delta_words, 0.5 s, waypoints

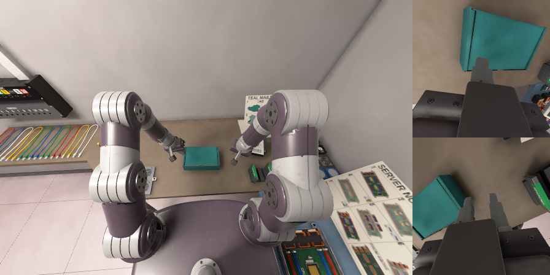R 168 647 397, -2 95 31, 92 14 -37, 30. L -128 668 414, 34 93 16, 94 -34 1, 0. Base. Head -5 52. Camera 1653, 0 79 62, 100 0 0

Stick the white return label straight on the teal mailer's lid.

R right 54 down 6 away 2 tipaway 15 cw 31 L right 0 tipaway 0 B500500500
